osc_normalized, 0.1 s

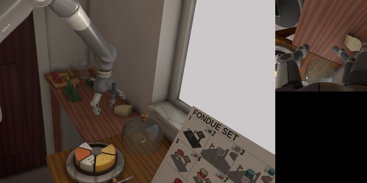R 603 -118 993, 2 1 -100, 98 18 2, 78, tips 0 -52 176, 30 124 157, 0 50 178, -30 125 157. Camera -80 -904 1591, 69 58 -43, 68 -73 8

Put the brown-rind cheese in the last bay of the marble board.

[0.170, 0.034, -0.006, 0.001, -0.004, 0.232, -0.03, 0.000, 0.000, 0.000, 0.000, 0.000, 0.000, 0.000, 0.000, 0.000, 0.000, 0.000, 0.000]
